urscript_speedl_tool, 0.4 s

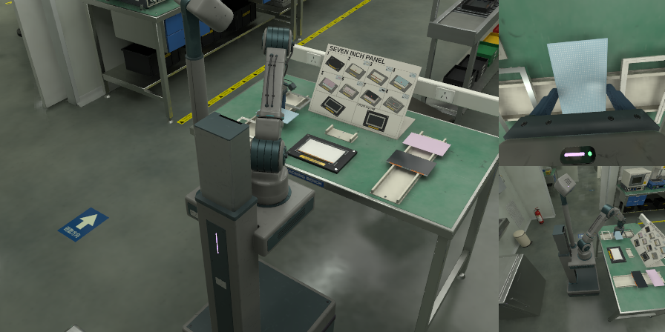R 76 1166 1959, 1 100 -1, -59 0 -81, 93. Base. Camera 1218, -2 60 80, 100 3 0

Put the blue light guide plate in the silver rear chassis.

speedl(in_tool([0.216, 0.078, -0.026, 0.00, 0.00, 0.00]), a=5)
rq_move(46)
set_base([0.000, 0.000, 0.000])
